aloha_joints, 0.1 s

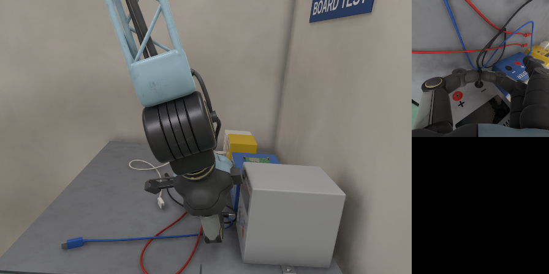R joints 30 65 -7 94 -90 -39 13, 765 -301 48, 54 31 -78, 43 70 57, 3, tips 0 -15 158, 30 95 176, 0 11 160, -30 96 176. Torso joints 683. Camera 413 -744 378, 55 79 -29, 83 -55 7
[0.518, 1.132, -0.121, 1.640, -1.567, -0.687, 0.226, 0.02, 0.000, -0.015, 0.158, 0.030, 0.095, 0.176, 0.000, 0.011, 0.160, -0.030, 0.096, 0.176, 0.683]

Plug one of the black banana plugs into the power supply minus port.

[0.520, 1.135, -0.120, 1.634, -1.566, -0.688, 0.223, 0.00, 0.000, -0.002, 0.150, 0.030, 0.096, 0.176, 0.000, -0.008, 0.148, -0.030, 0.096, 0.176, 0.683]
